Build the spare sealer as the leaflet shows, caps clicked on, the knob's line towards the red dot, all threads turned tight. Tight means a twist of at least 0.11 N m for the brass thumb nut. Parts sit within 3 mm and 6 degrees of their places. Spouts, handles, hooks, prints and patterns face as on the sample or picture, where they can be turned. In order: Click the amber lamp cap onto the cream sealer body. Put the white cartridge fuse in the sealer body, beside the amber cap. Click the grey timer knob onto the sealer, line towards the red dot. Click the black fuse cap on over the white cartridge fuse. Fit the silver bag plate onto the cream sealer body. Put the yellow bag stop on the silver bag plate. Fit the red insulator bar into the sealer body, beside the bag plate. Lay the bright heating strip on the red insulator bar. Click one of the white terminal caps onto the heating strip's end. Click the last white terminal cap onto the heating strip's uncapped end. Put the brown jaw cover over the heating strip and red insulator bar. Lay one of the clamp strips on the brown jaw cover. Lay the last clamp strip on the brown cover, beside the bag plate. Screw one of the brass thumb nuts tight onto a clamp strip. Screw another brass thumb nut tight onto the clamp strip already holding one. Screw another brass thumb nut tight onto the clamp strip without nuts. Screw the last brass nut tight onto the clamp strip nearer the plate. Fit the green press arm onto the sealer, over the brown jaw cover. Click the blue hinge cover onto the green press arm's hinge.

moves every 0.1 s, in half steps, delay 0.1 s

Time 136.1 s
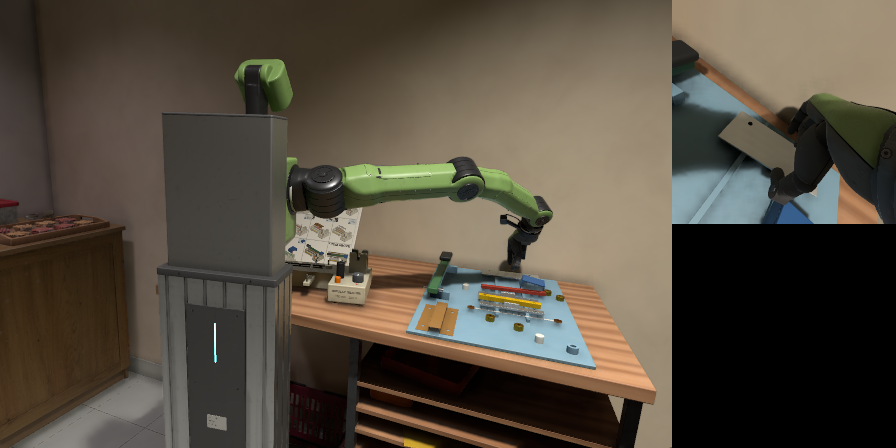C511 R645594559494600500527502596036t515512612i515582613m506544574r490540566e582522506

R497540512500508493500
R498530503500504493500
R498516499501500496500
hold
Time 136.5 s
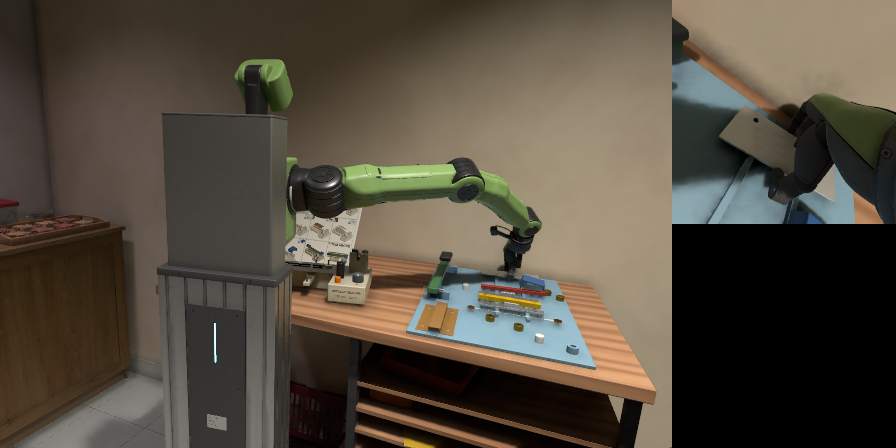C511 R644601562499600500531500595036t515512612i515582613m506544574r490540566e582522506

hold
Rt500502500i500497500
Rt500506499i501493499m500500498r500500499
Rt500511499i501488498m500500497r500500497
Rt500512498i501488497m500500497
Rt501512498m500500497r500500497
Rm500500497r500500497
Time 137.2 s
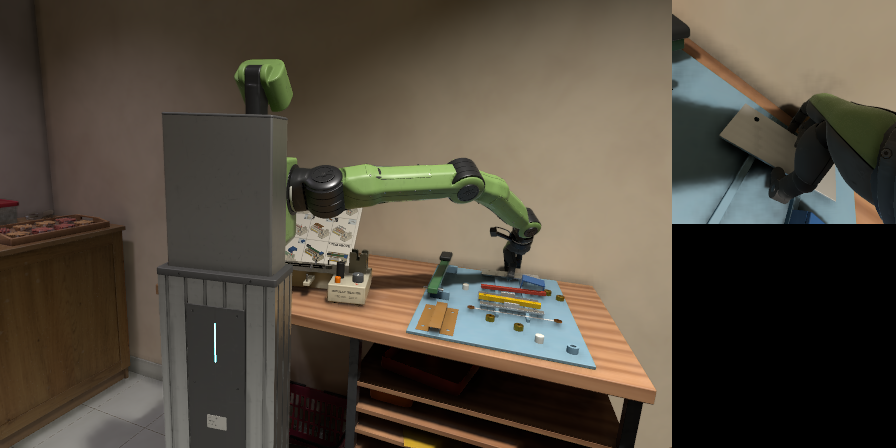C511 R644601562500600500531500595034t515513611i515581613m506544571r490540563e583523506

Rm500500497
Ri502489498m500500497r500500497
hold
Rm500500497r500501497
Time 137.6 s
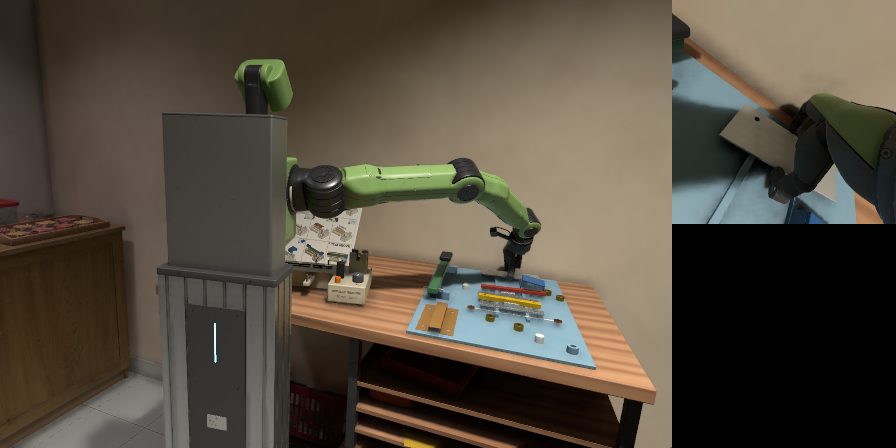C511 R644601562500600500531500595034t515513611i515581613m506544568r490541559e583523506

hold
Rm500500497r500501498
R500498500
R500496500
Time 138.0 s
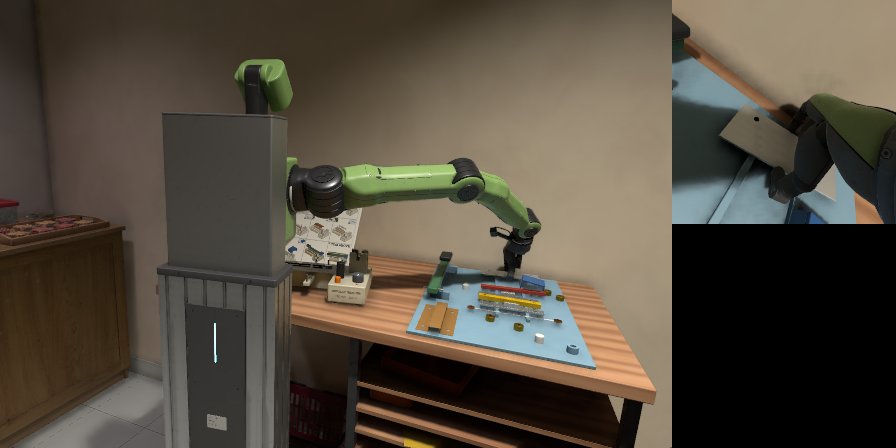C511 R644601562500600500531500595034t515513611i516581613m506544564r490542557e583523506

R500492500m500501499r500501499
R499490502499500502500
R499488502501500503500
R500488500
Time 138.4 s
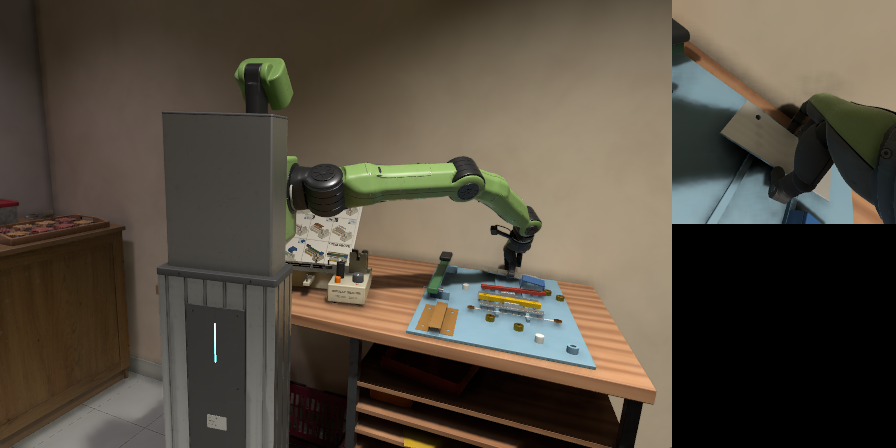C511 R644600562499600500531501595034t515513611i516581613m506545563r490543556e582522506

R503486499501500503500
R500484500499498504500
R500482500499498504500
R499482502501500506500
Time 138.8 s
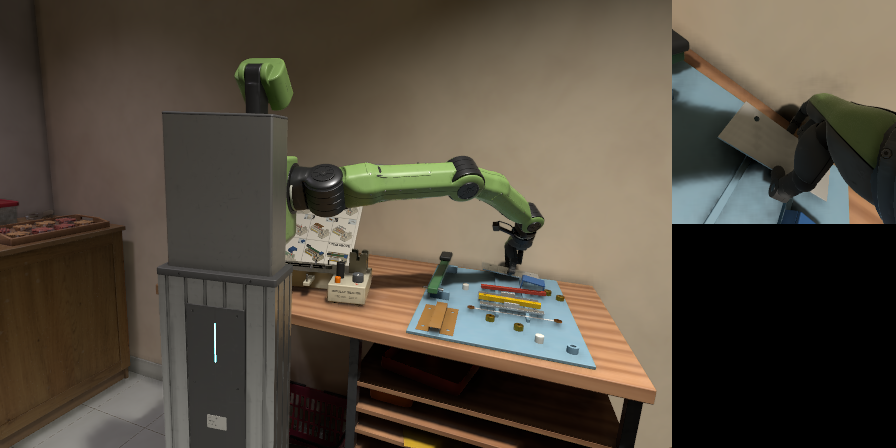C511 R644597562496600500530501595033t515514611i516579613m506545563r490543556e582521507

R502488501501500503500
hold
R500498500
hold
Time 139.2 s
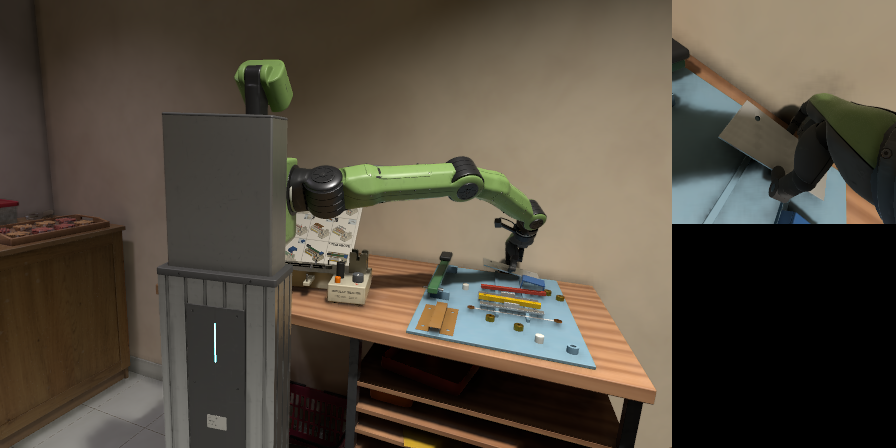C511 R645596562495600501530501595033t515514612i516579613m506545563r490543556e582522507

hold
R498494499
R500488500
R499480502e500480500
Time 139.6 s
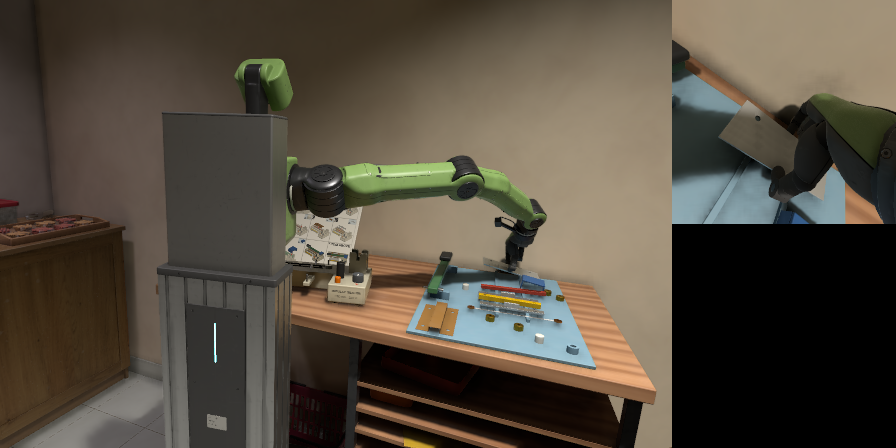C511 R645595562495600501530501595033t515514612i516579613m506545563r490543556e582521507

R497472501e500474500
R498462499e500462500
R498456499e500458500
R500448500e500454500
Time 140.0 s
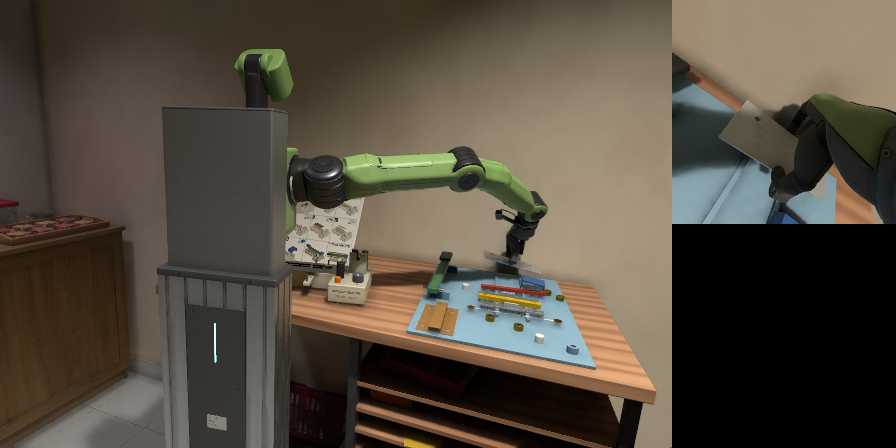C511 R644588562495600501530501595033t515514612i516579613m506545563r490543556e582516507

R499442502e499452502
R497442501e499452502
R498446499e500452500
R498448499e500454500
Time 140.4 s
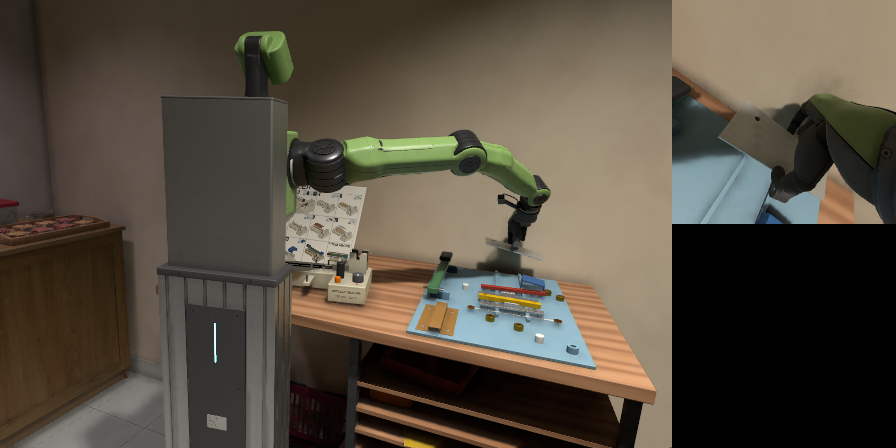C511 R645577562494600501530501595033t515514612i516579613m506545563r490543556e582505508

R498452499e500454500
R496452499e500454500
R496452499e500454500
R498448499e500454500
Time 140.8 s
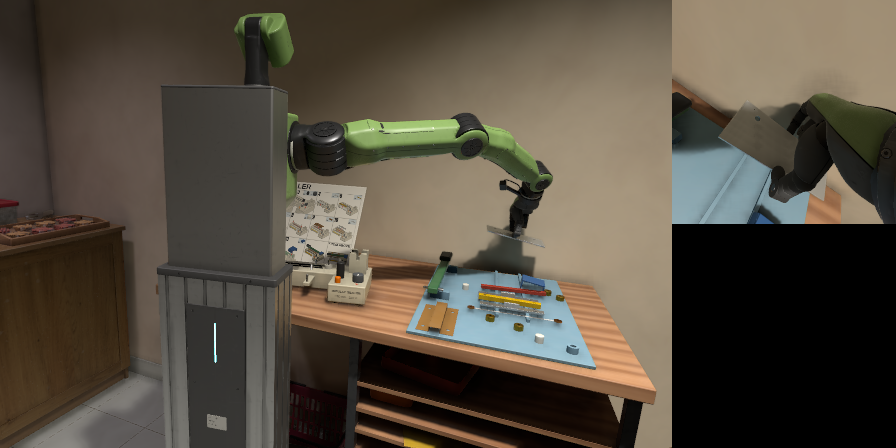C511 R645567562494600501530501595033t515514612i516579613m506545563r490543556e582495508

R498452499e500454500
R498452499e500454500
R496452499e500454500
R498450499e500454500
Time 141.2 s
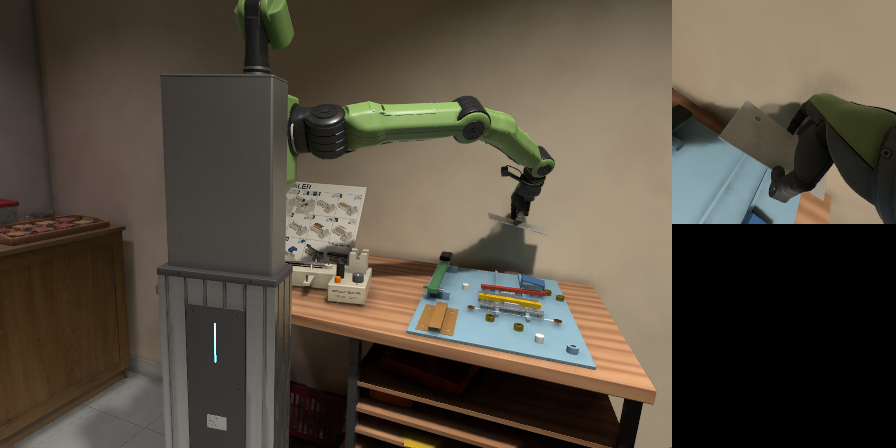C511 R645557562494600501530501595033t515514612i516579613m506545563r490543556e582486508

R497450501e500454500
R498450499e500454500
R497450501e500454500
R498450499t502511498i500490498e500454500
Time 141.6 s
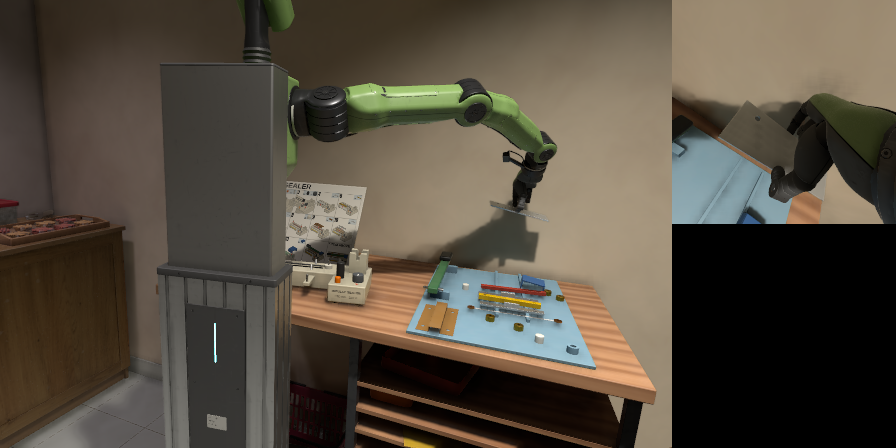C511 R645547562494600501530501595033t515514612i516579613m506545563r490543556e582476508

R498450499e500454500
R498450499e500454500
R496450499e500454500
R497452501e500454500
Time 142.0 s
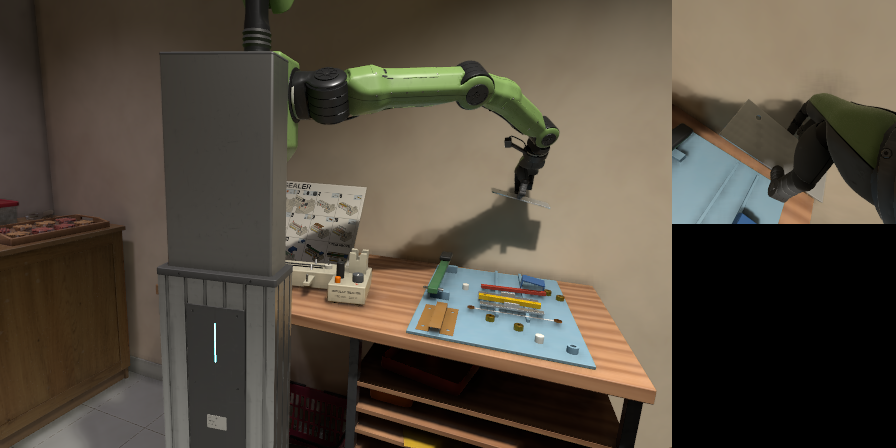C511 R645537562494600501530501595033t516514612i515579612m506545563r490543556e582466508

R497450501e500454500
R498450499e500454500
R498450499e500454500
R498450499e500454500
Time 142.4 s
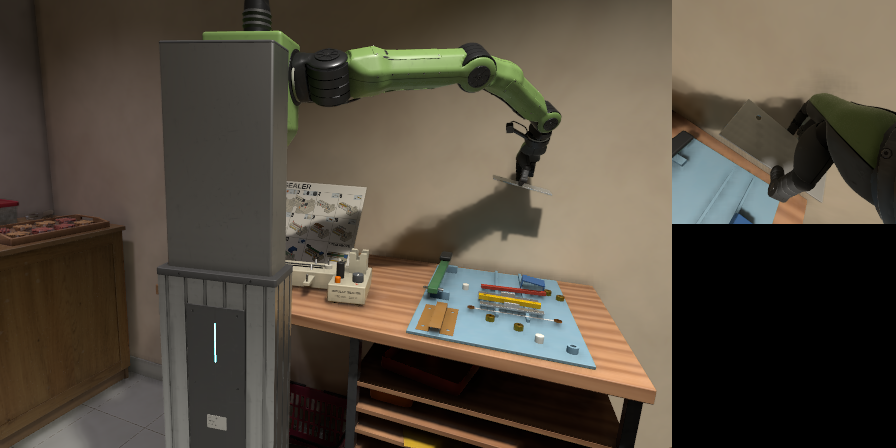C511 R645527562494600501530501595033t516514612i515579612m506545563r490543556e582456508

R498454499e500454500
R497462501e501456498
R496470499e501464498
R498478499e501476498
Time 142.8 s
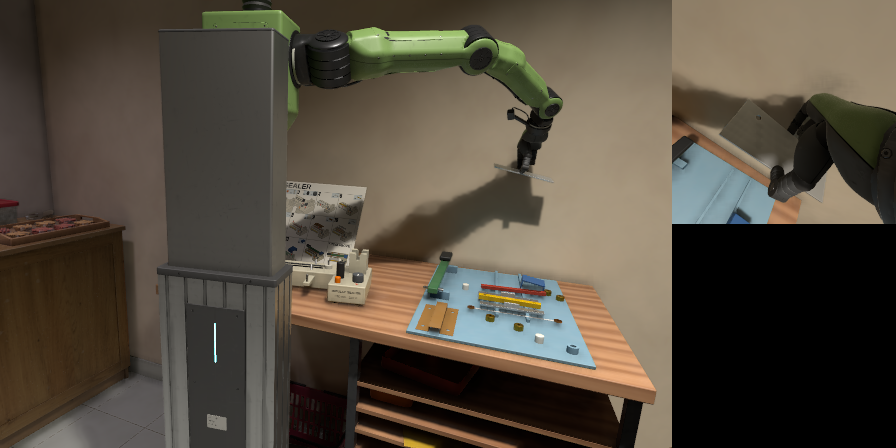C511 R644519562495600501530501595033t516514612i515579612m506545563r490543556e582446507

R500486500
hold
hold
hold
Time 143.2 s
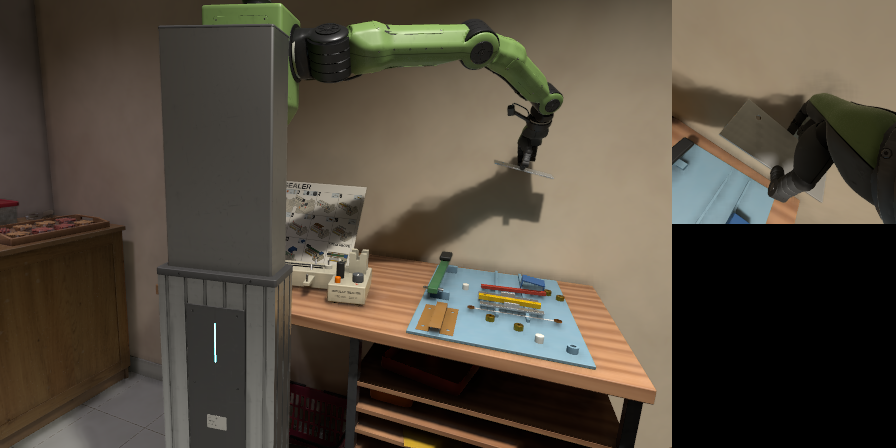C511 R644517562495600500530501595033t516514612i515579612m506545563r490543556e582443507

hold
R489486495502490504500
R478474490502480508500
R469464485504472512500
R462460482505468515500
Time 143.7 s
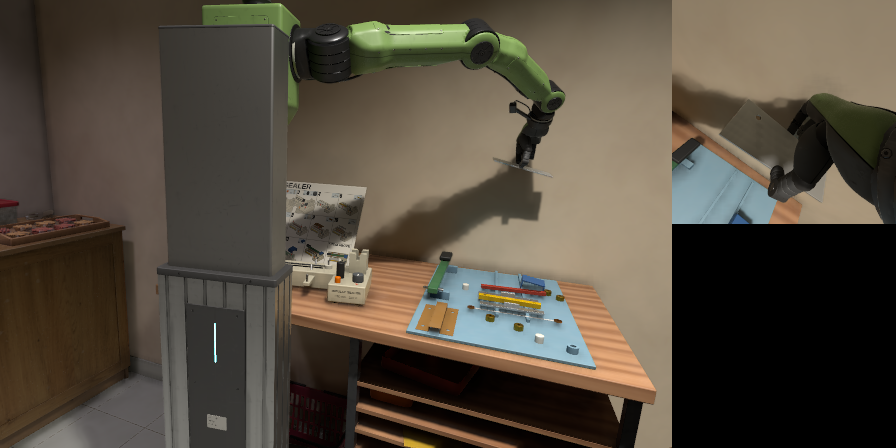C511 R642514561492600501524501597033t516514612i515579612m506545563r490543556e582442507

R463464483504470512500t500511497
R471472486503476509500
R482484491501488506500
R491492496
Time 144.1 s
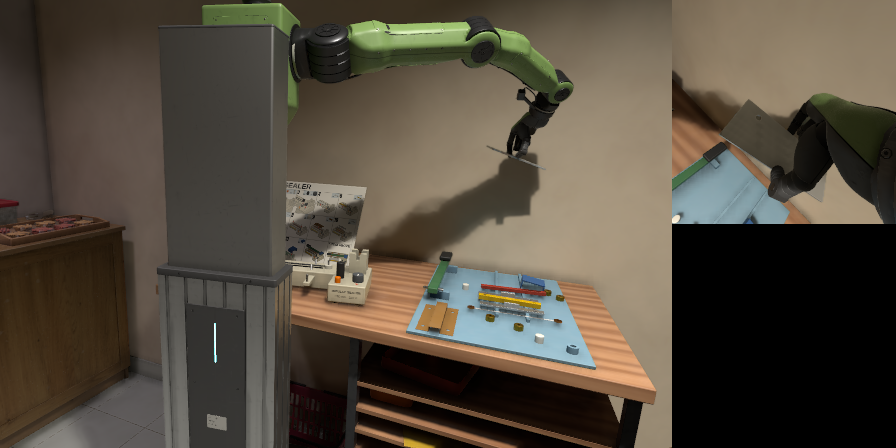C511 R635508558484599501504499600033t516514611i515579612m506545563r490543556e582442505

Re500498500
R497498501500500500500e499502502
Re499512502
hold
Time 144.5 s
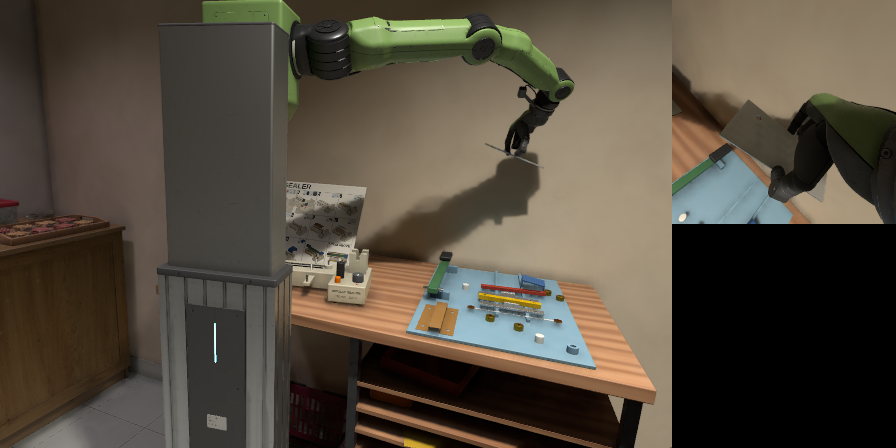C511 R634507557482598501502499600033t516514611i515579612m506545563r490543556e582441505

hold
R498498499500500500500
R498498499 B500500498
B499500491
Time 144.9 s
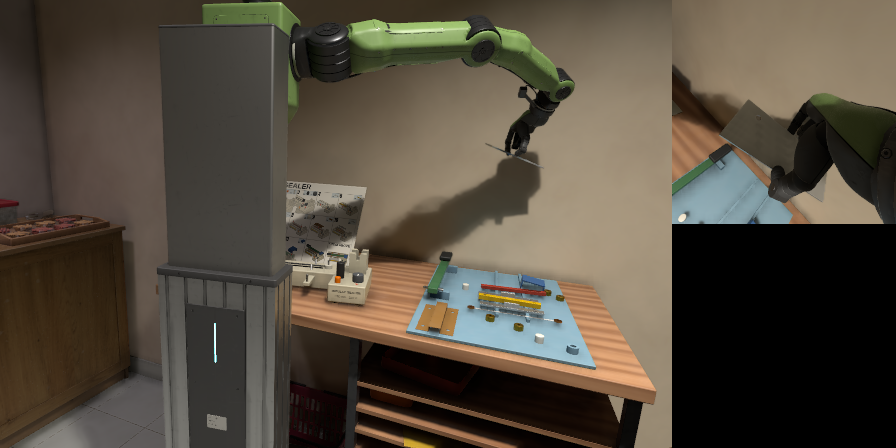C511 R634507557482598501502499600033t516514611i515579612m506545563r490543556e582441505

B497500480
B495500468
R502498494 B494500457
R500498493 B492500448
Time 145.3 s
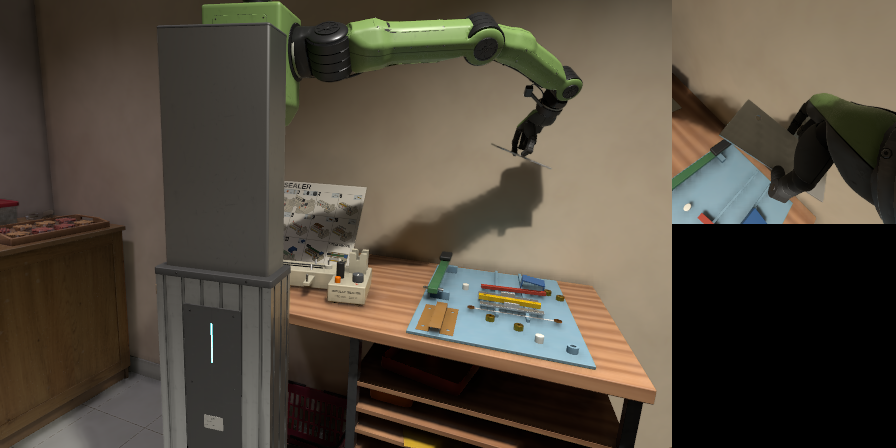C511 R637507548482598502507500600033t516514611i515579612m506545563r490543556e583441497

B491500440
R499498497 B490501433
B490501427
B489501422
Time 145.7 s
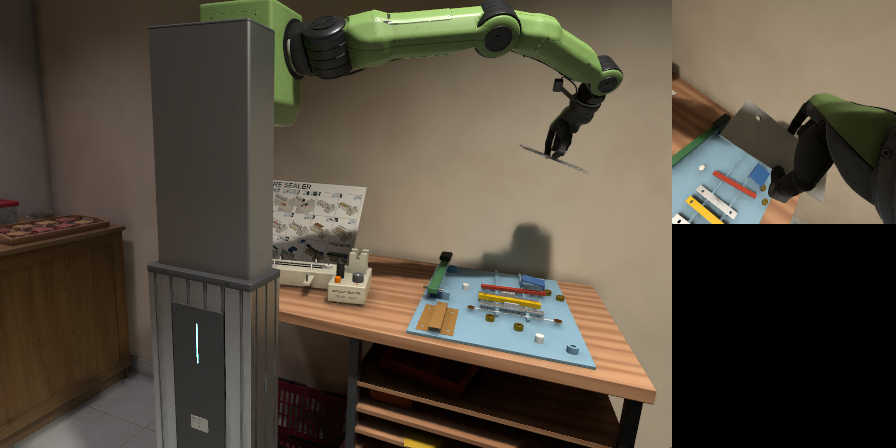C511 R643507512483598505523499597033t516514611i515579612m506545563r490543556e581441472

B488501419
R498498499 B487501416
B487501416
B488501417
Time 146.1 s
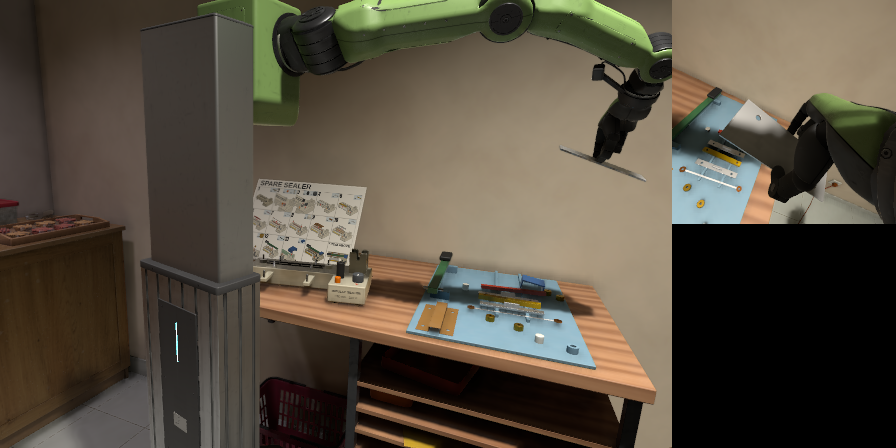C511 R641507463484598509545499589033t516514611i515579612m506545563r490543556e571442439

B488501419
B489501423
B489501428
Rt499511498i502490498 B490501435
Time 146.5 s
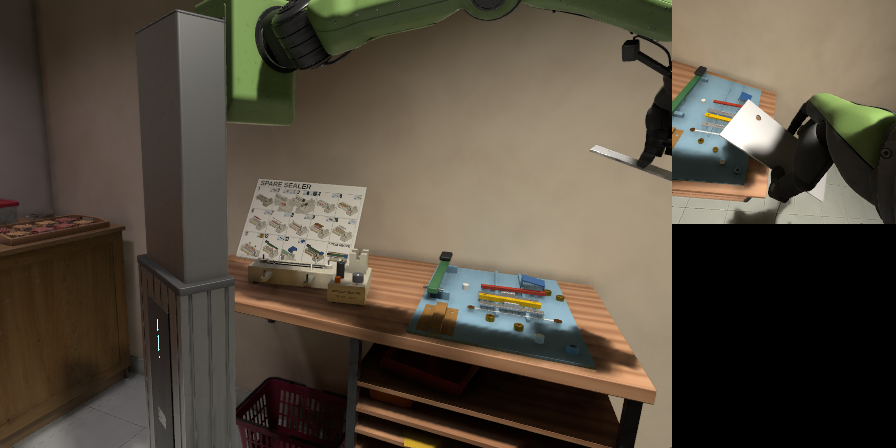C511 R628507415487598512564499576033t516514611i515579612m506545563r490543556e554442408

R501498503 B491501443
B493501451
R501498506 B495500461
R503498507 B496500471
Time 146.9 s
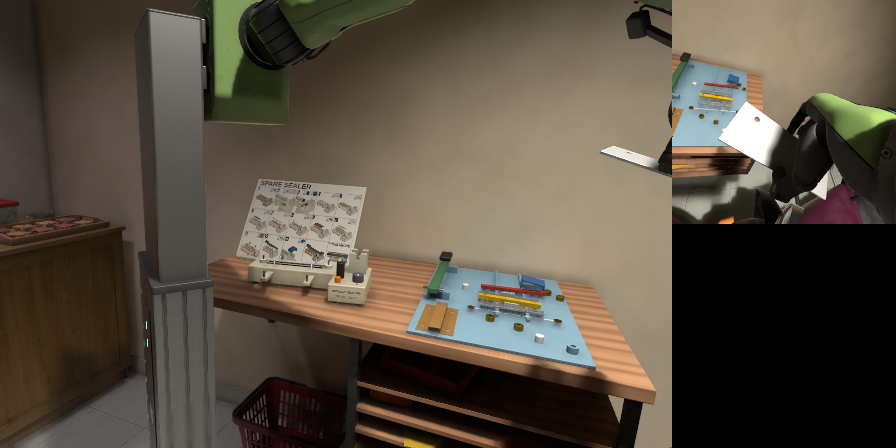C511 R611507383489598515577499564033t514514611i516579613m506545563r490543556e537442388

B497500482
hold
R502500504t502511497 B494500499
B484500503
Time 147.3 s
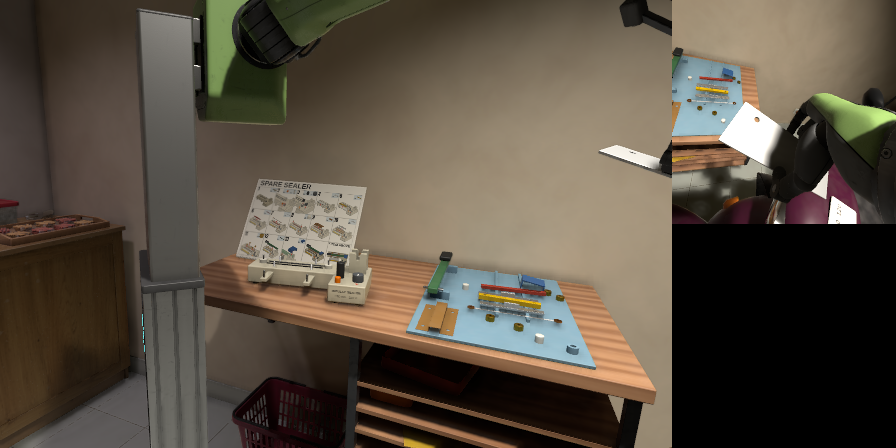C511 R604507373490598515580499560033t514514611i516579613m506545563r490543556e531441382

R499498502 B471500506
B460500509
B450500511
B442500512
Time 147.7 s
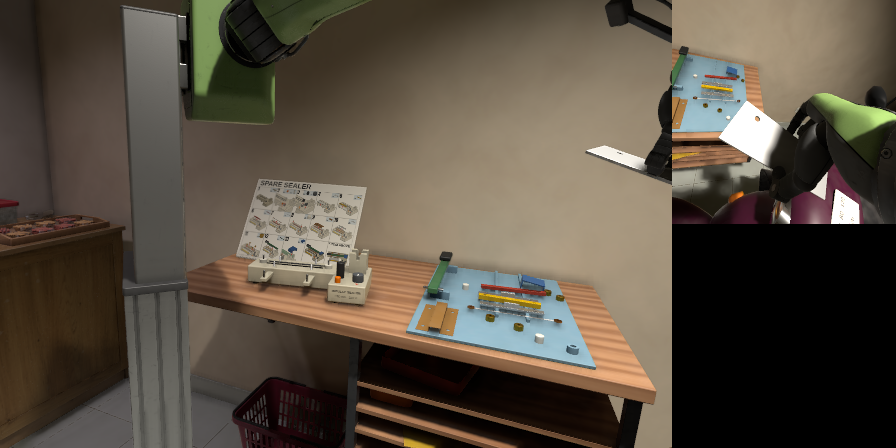C511 R597507371489598515580500561033t515514611i516579613m506545563r490543556e523441379

B436499513
B433499514
B431499513
B432499512
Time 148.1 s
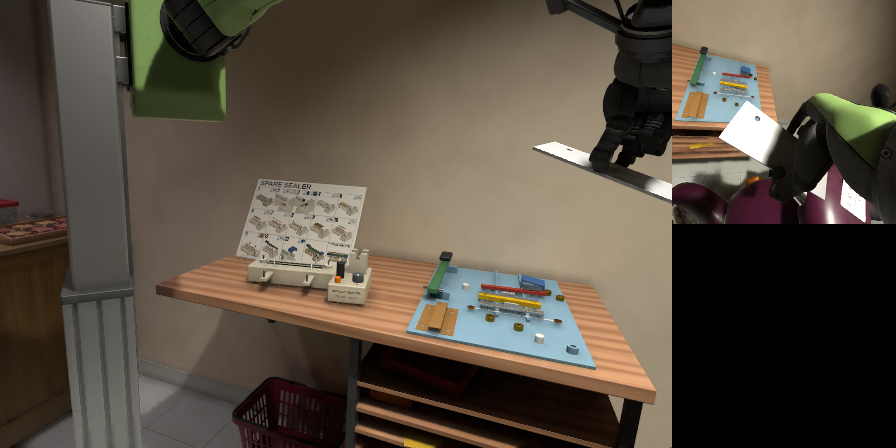C511 R577507366489598514577499563033t515514611i516579613m506545563r490543556e503441371

Rt502511498i500490498 B434499512
B440499511
B447500509
B456500507
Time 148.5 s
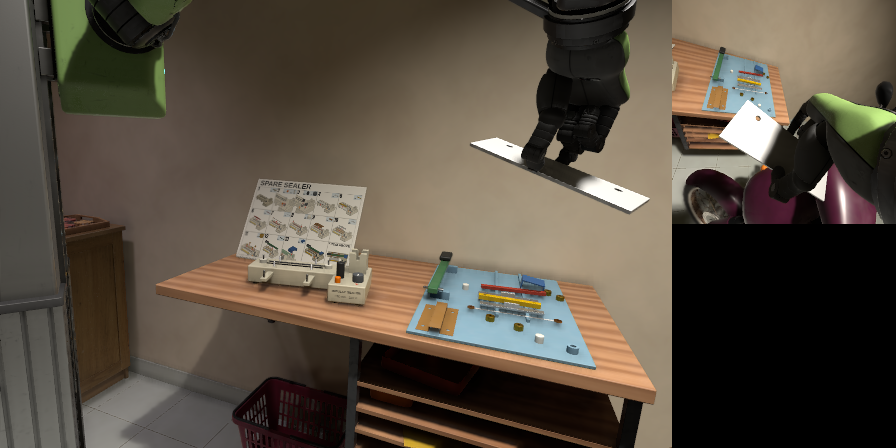C511 R556506358489598514575499566033t515514611i515579612m506545563r490543556e482441361

B467500506
B478500505
B490500503
B498500507
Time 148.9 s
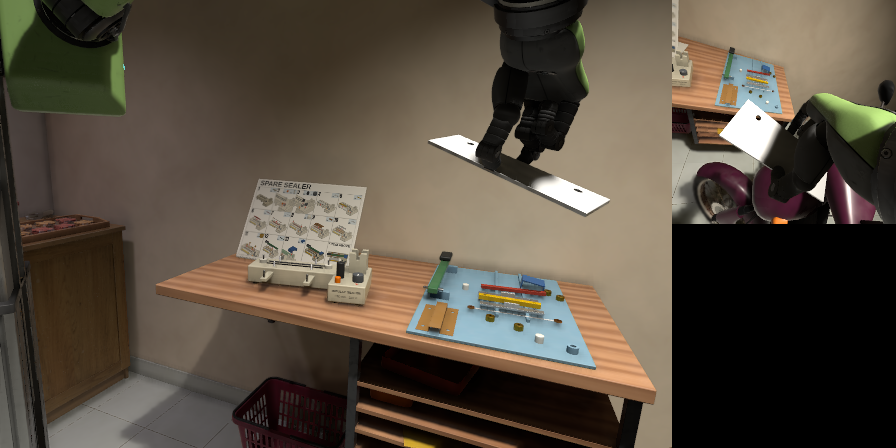C511 R544506353489598514574499567033t516514611i515579612m506545563r490543556e471441356

B501500519
R504500505 B501500534
R501498506 B500500549
B500500561
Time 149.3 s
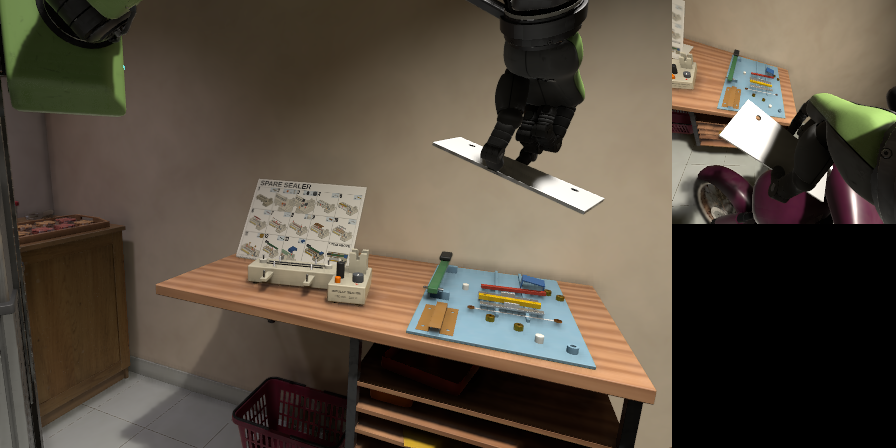C511 R549507363488598513570499571033t516514611i515579612m506545563r490543556e475441360

R498498506 B499500570
B500500575
B500500576
B500500574
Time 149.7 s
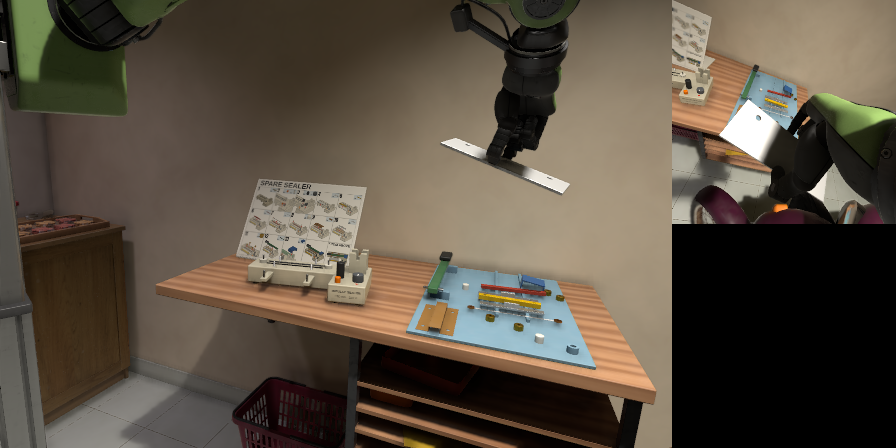C511 R560507398485598511555499583033t516514611i515579612m506545563r490543556e488441382

R499498502 B500500569
B500500561
R498498499 B500500550
B500500536
